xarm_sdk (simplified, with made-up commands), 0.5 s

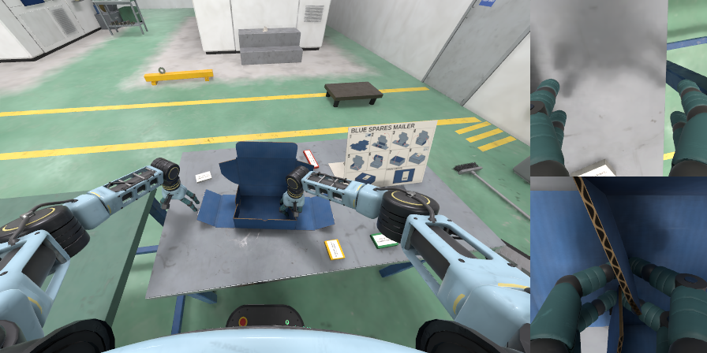R 509 -111 19, -1 1 -100, 2 100 1, 0, tips 18 3 126, 19 16 128, -19 6 125, -19 -7 125. L 523 365 49, 0 13 -99, 3 99 13, 112, tips 19 66 131, 19 -66 131, -19 -66 131, -19 66 131. Base. Head 0 50. Camera 125 1 707, 64 0 -76, 0 -100 0
right.set_servo_cartesian([508.9, -110.9, 18.6, 179.4, -0.5, 178.9])
right.set_gripper_position(0)
right.move_thumb(18.5, 2.8, 125.6)
right.move_index(18.6, 15.7, 128.1)
right.move_middle(-18.6, 6.2, 125.0)
right.move_ring(-18.6, -7.5, 125.3)
left.set_servo_cartesian([523.1, 365.0, 49.2, 172.4, -0.4, 178.3])
left.set_gripper_position(850)
left.move_thumb(19.0, 66.1, 131.2)
left.move_index(18.6, -66.4, 131.0)
left.move_middle(-18.6, -66.2, 130.8)
left.move_ring(-18.6, 66.2, 130.8)
base.move(0.0, 0.0, 0.0)
head.move(0.1, 50.0)

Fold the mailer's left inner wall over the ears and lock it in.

right.set_servo_cartesian([510.7, -109.8, 7.1, 179.8, 0.0, 178.5])
right.move_thumb(18.5, 21.1, 112.9)
right.move_index(18.6, -8.3, 117.7)
right.move_middle(-18.6, -9.0, 115.9)
right.move_ring(-18.6, 8.4, 116.0)
left.set_servo_cartesian([525.0, 360.5, 29.2, 171.9, -0.1, 178.2])
left.move_thumb(18.8, 65.2, 131.3)
left.move_middle(-18.6, -66.8, 131.1)
left.move_ring(-18.6, 66.5, 130.7)
